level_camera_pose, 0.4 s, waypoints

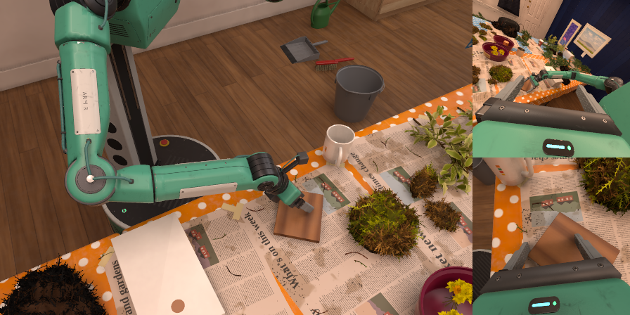R 170 863 614, 53 81 24, 52 -8 -85, 95. L 254 388 1008, -31 21 -93, -91 -36 22, 110. Camera 888, 0 75 66, 100 0 0
R543716403553581524552492415095 L563597502469521407409464522110

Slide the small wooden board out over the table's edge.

R539717403542581540575493434094 L564597502
